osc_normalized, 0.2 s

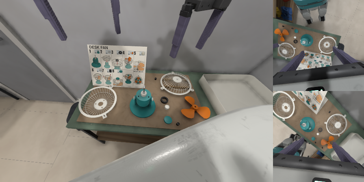R 389 -331 408, 0 0 -100, 12 -99 0, 128. L 439 -14 491, 0 0 -100, 5 100 0, 128. Base. Head -21 51. Camera 141 -27 578, 58 -22 -78, -36 -93 0

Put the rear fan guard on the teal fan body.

[-0.038, -0.100, 0.001, 0.001, -0.001, 0.419, -0.41, -0.008, 0.048, -0.228, 0.002, -0.002, -0.194, -0.37, 0.000, 0.000, 0.000, 0.000, 0.000]
